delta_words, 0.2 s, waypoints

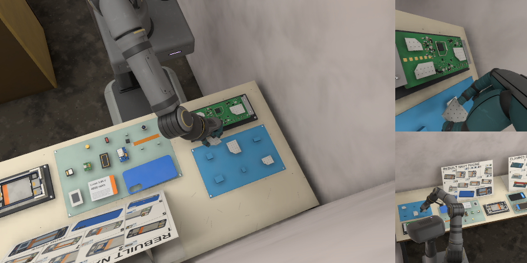R 75 809 305, 16 95 -25, 75 5 66, 16, tips 12 21 104, 13 61 105, 6 37 54. Base. Camera 879, 4 93 38, 100 -4 0

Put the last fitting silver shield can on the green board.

R right 5 up 9 away 29 tipnear 12 ccw 18 tipright 1 close 15t501506499i501493499m500500500 B500500500
